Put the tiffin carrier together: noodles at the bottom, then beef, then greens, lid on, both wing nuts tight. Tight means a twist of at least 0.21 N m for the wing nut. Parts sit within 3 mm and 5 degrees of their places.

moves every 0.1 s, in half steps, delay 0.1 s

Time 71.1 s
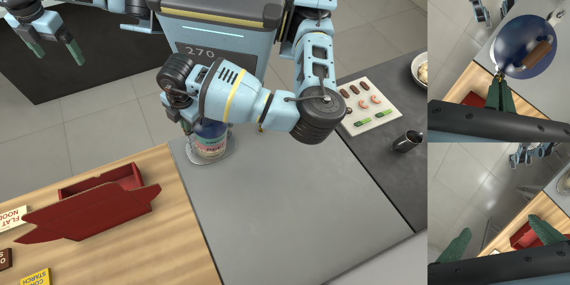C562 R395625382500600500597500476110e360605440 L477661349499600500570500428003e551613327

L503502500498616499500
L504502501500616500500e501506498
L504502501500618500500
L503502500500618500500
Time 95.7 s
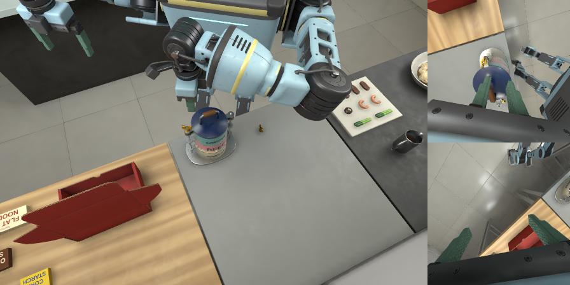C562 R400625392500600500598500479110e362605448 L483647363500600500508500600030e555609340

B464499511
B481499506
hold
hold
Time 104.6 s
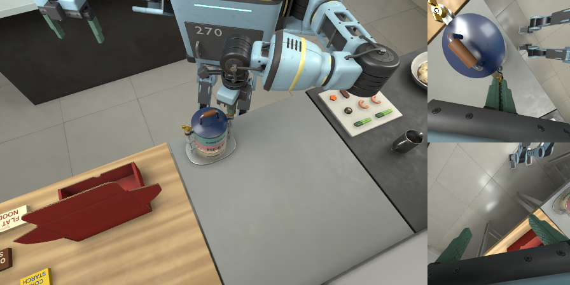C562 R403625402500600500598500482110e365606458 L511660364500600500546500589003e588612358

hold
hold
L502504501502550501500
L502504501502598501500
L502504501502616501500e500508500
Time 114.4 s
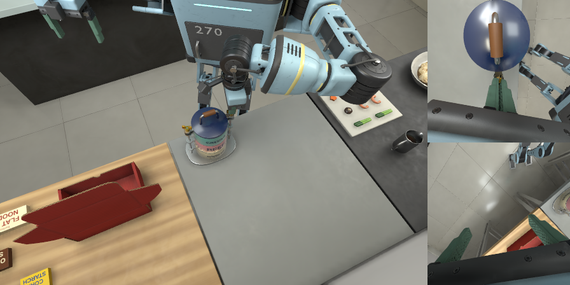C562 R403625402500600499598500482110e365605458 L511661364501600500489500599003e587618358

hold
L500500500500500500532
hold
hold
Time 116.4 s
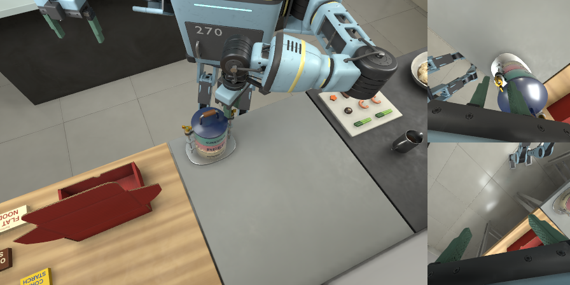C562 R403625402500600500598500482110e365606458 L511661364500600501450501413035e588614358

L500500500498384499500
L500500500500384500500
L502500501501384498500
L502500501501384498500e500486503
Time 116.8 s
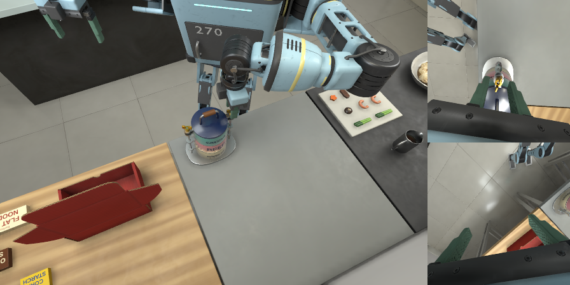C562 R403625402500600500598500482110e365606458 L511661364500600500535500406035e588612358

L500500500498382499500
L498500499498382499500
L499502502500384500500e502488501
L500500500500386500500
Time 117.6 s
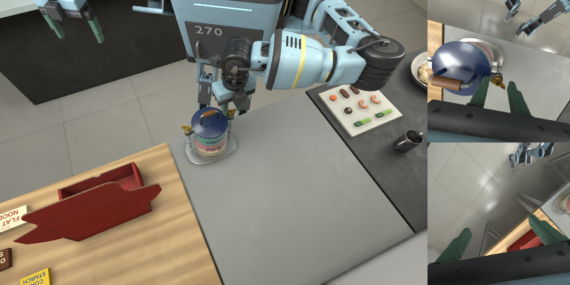C562 R403625402500600500598500482110e365605458 L511661364500600501586499550035e588607359

L500498500500432500500
L500500500500476500500
hold
hold
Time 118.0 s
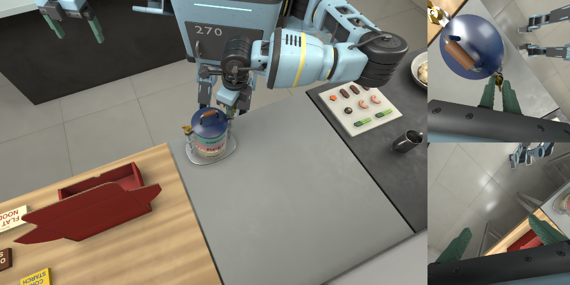C562 R403625402500600500598500482110e365605458 L511661364500600500550500587008e589605359

hold
L502500501500508500500
L502500501500548500500
L502500501500592500500
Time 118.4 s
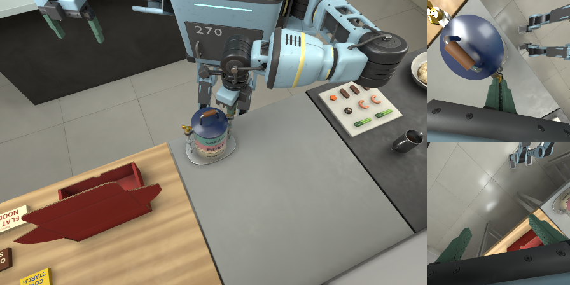C562 R403625402500600500598500482110e365605458 L511661364500600500552500586003e589605359

L502500501502612501500e498510499
L502500501502616501500
L502500501502618501500
L502500501502618501500
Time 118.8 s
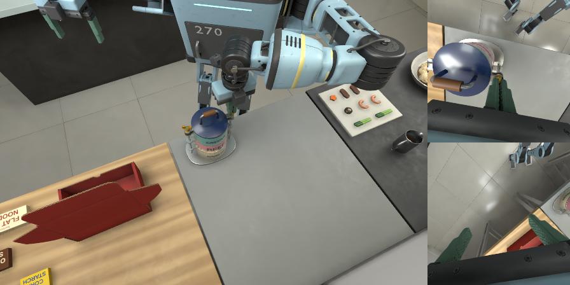C562 R403625402500600500598500482110e365605458 L511661364500600500596500527003e589607359

L502500501502618501500e498508499
L502500501500618500500
L502500501500618500500
L502500501500618500500
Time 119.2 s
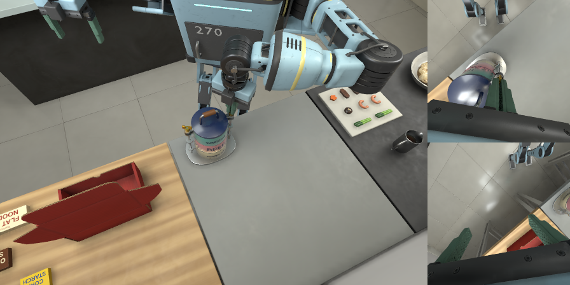C562 R403625402500600500598500482110e365606458 L511661364500600500583500444003e588610358

L502500501502618501500e500508500
L503500500502618501500
L503500500500618500500
L503500500499618502500
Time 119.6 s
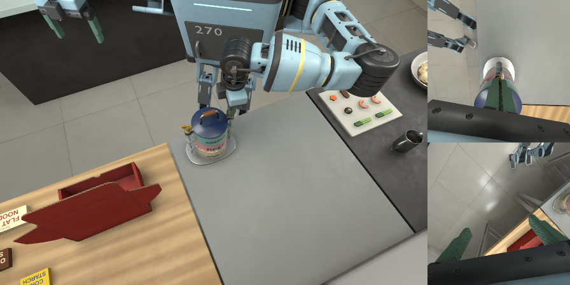C562 R403625402500600499598500482110e365605458 L511661364500600501510501400003e588612358

L503500500502618501500e501506498
L503500500502618501500
L503500500502616501500
L503500500502618501500e502508501
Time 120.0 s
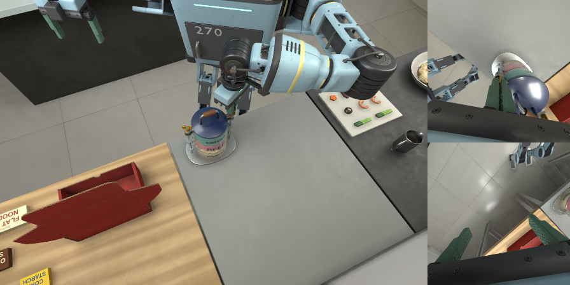C562 R403625402500600500598500482110e365606458 L511661364501600500430501428003e588614358

L503500500502618501500
L503500500502618501500
L503500500502618501500e501506498
L503500500502616501500
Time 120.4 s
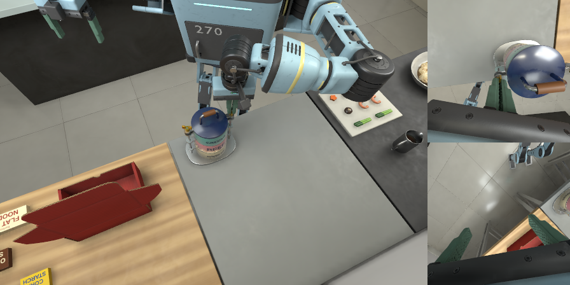C562 R403625402500600500598500482110e365605458 L511662364500600500400500507003e588616358

L501500498502618501500
L501500498500618500500
L501500498500618500500e500502500
L501500498502608501500
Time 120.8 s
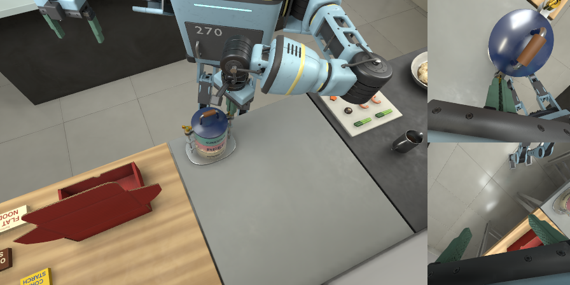C562 R403625402500600500598500482110e365606458 L511662364500600500442500581003e587618358

L501500498502568501500
hold
hold
hold
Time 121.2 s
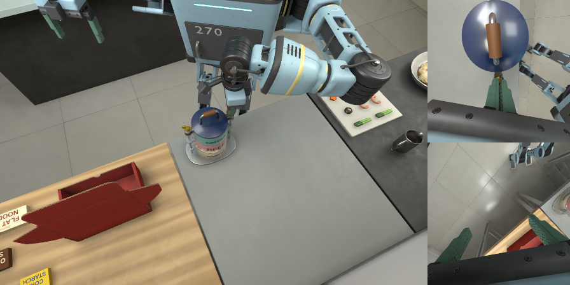C562 R403625402500600500598500482110e365606458 L511662364500600501490499599003e587619358

L500500500500500500532
hold
hold
hold
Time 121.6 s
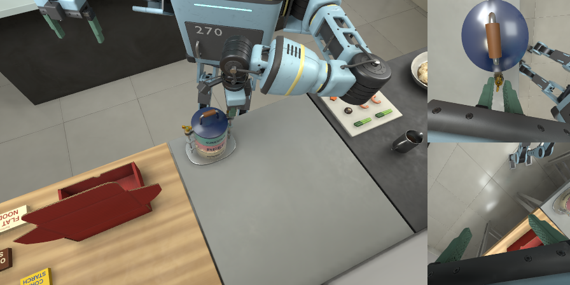C562 R403625402500600500598500482110e365606458 L511662364501600501490499600026e587619358

hold
hold
L500500500500474500500
L500498500500428500500
L500498500498394499500e503490500
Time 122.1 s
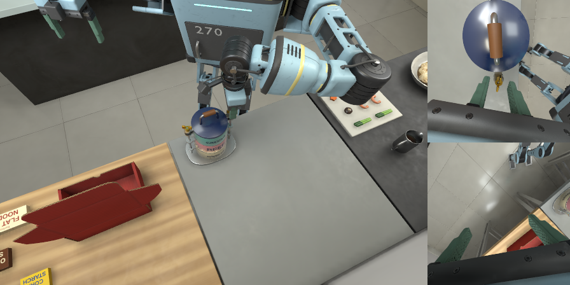C562 R403625402500600500598500482110e365606458 L511662364500600501483499599035e587619358

L500500500498386499500
L502500501498384499500
L500500500500384500500e502490501
L500500500501384498500
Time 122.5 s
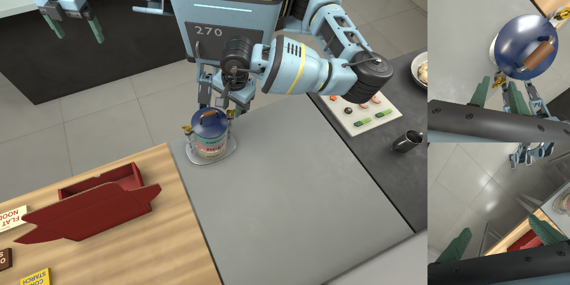C562 R403625402500600500598500482110e365606458 L511661364500600500416500555035e588617358

L500500500501384498500
L500500500500384497500
L500500500498382499500e502488501
L500500500498382499500
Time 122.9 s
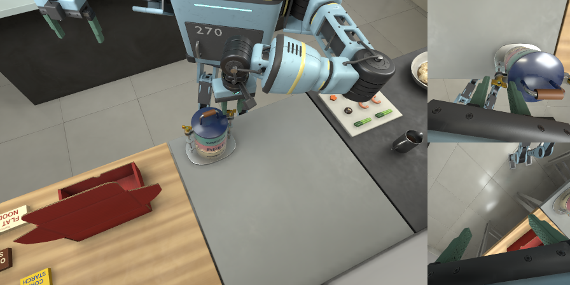C562 R403625402500600500598500482110e365606458 L511661364500600501404501471035e588616358

L500500500500384500500
L500500500501384498500e500490500
L500500500500384497500
L500500500500384497500
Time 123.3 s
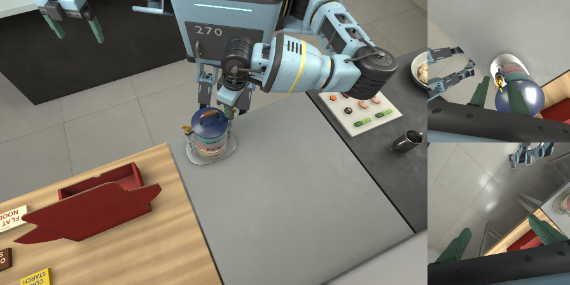C562 R403625402500600500598500482110e365606458 L511661364500600501461501408035e588613358

L499498502500382500500
L500500500500382500500e503486503
L500500500498384499500
L500500500500384497500
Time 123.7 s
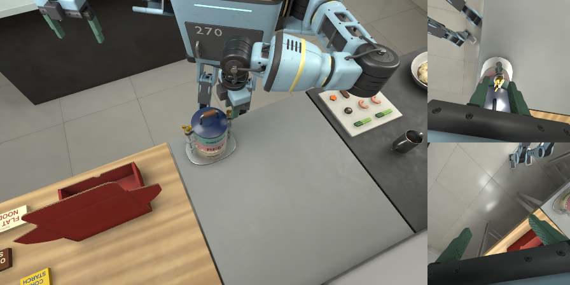C562 R403625402500600500598500482110e365606458 L511661364500600501546501411035e588611358

L500500500501384498500
L500500500500384500500e503486503
L500500500498384499500
L502500501498384499500
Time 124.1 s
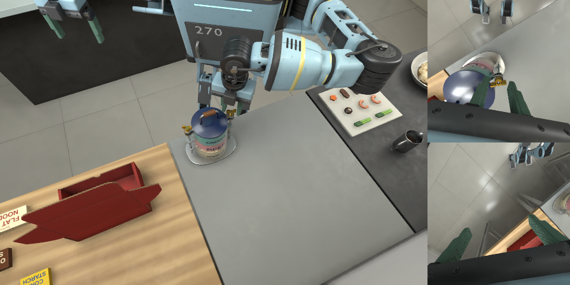C562 R403625402500600500598500482110e365606458 L511661364500600501597500478035e588609359

L500500500500384500500
L500500500501384498500e500484503
L500500500501384498500
L500500500498410499465
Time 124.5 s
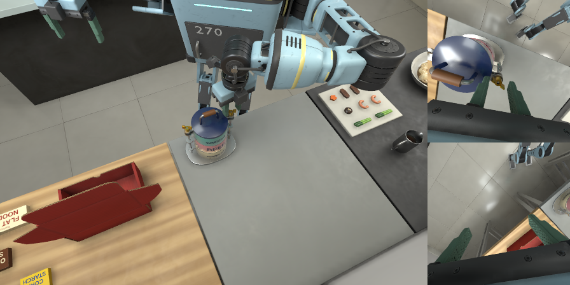C562 R403625402500600500598500482110e365606458 L511661364500600501580499560035e588606359

L500502500500456500500
L500500500500488500500
hold
hold
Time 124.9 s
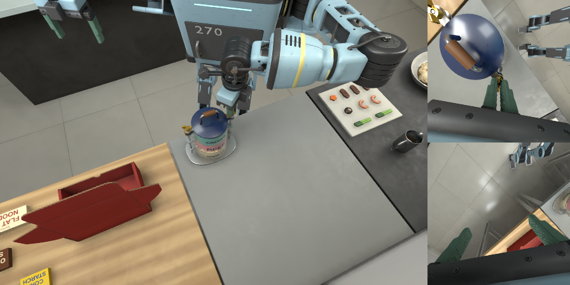C562 R403625402500600500598500482110e365605458 L511661364500600501548499587004e589605359

hold
L502500501500526500500
L502500501500574500500
L502500501502606501500e498508499
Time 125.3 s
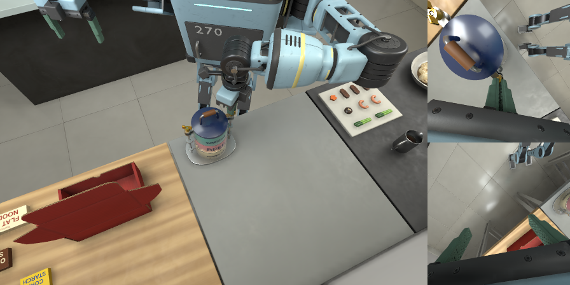C562 R403625402500600500598500482110e365605458 L511661364500600500555500584003e589605359

L502500501502616501500
L502500501502618501500
L502500501502618501500
L502500501502618501500e498510499
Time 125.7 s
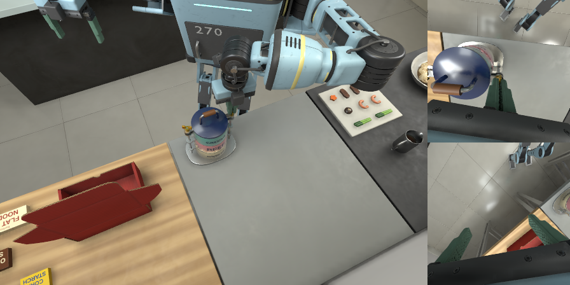C562 R403625402500600500598500482110e365606458 L511662364500600500599500517003e588608359

L502498501502618501500
L502498501502618501500
L502498501500618500500e498510499
L502500501500618500500
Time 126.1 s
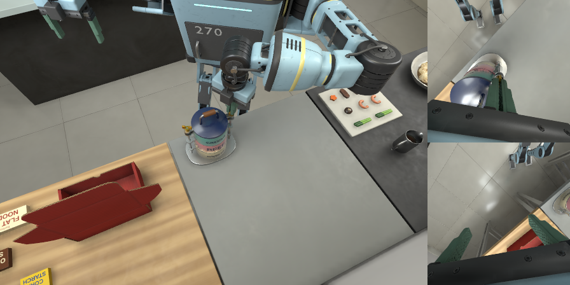C562 R403625402500600500598500482110e365606458 L511662364500600500576500436003e588611358

L502500501502618501500
L502500501502618501500e501508498
L502500501502618501500
L502500501500618503500
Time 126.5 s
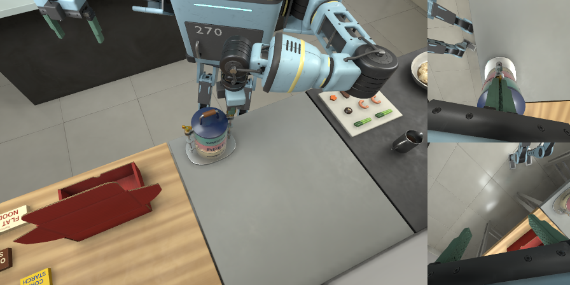C562 R403625402500600500598500482110e365606458 L511662364500600501500501400003e588613358

L503498500500618503500e504506501
L503498500502618501500
L503498500502618501500
L503498500502616501500
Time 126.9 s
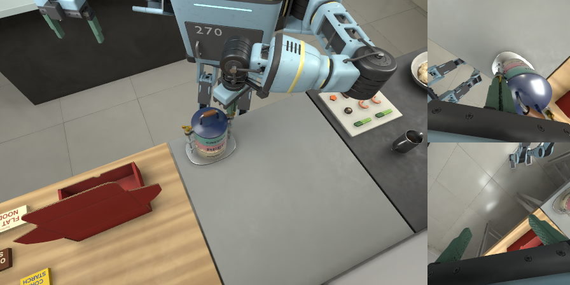C562 R403625402500600499598500482110e365605458 L511662364500600500423501436003e588614358

L503500500502616501500e500506500
L503500500502618501500
L503498500502618501500
L501498498502618501500e500506500
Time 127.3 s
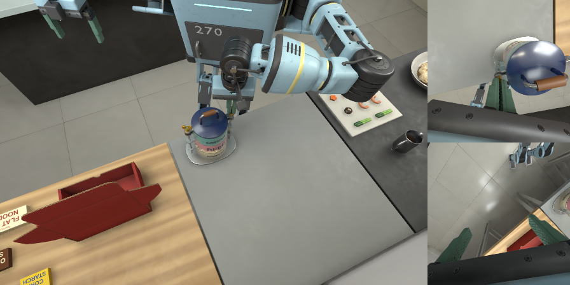C562 R403625402500600499598500482110e365605458 L511662364500600500402500518003e588616358

L500498500502618501500
L500498500500616500500
L500498500500616500500e498504499
L500498500502592501500
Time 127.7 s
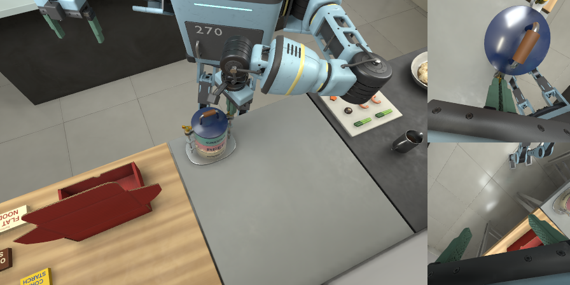C562 R403625402500600500598500482110e365605458 L511662364501600500451500587003e587618358

L500498500502544501500
hold
hold
hold
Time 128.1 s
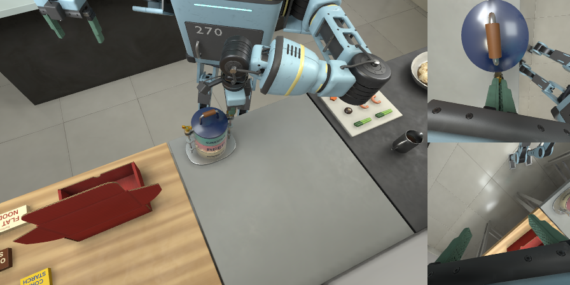C562 R403625402500600500598500482110e365606458 L511662364501600501490499600003e587619358

hold
hold
hold
L500496500
hold
hold
L500496500500500500532
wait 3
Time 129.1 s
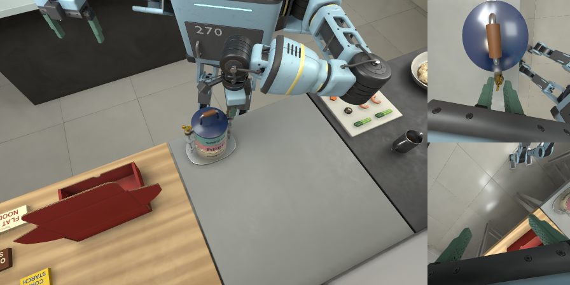C562 R403625402500600499598500482110e365605458 L511661364501600501490499600027e587618358

hold
hold
L500502500500474500500
L500500500500428500500
L500500500498396499500e504490501
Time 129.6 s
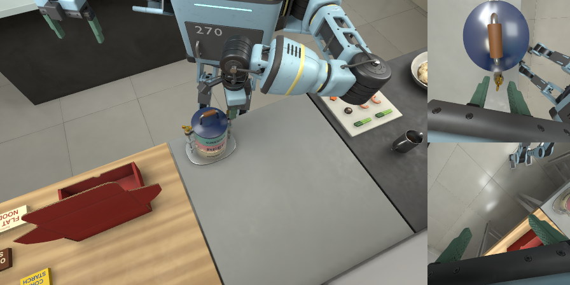C562 R403625402500600500598500482110e365606458 L511661364500600501483499598035e587619358

L500500500498386499500
L502500501498384499500
L502500501500382500500
L500500500500382500500e503488500
